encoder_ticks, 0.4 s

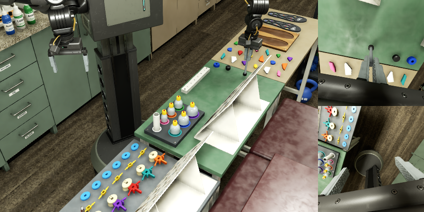R joints 141 54 -122 139 -76 27 -165, 364 -341 382, 0 0 -100, -42 -91 0, 110. L joints 100 87 -124 109 -67 -7 48, 319 574 127, 0 0 -100, -88 -48 0, 9. Torso joints 811. Base. Camera 1532 -535 1125, -69 33 -64, 45 89 -2
3647,2657,662,3626,1184,2350,173,110,3182,3043,639,3286,1287,1968,2596,9,811,0,0,2048

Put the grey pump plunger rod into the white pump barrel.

3647,2657,663,3627,1184,2350,174,110,3166,2921,685,3444,1248,1937,2869,0,811,0,0,2048
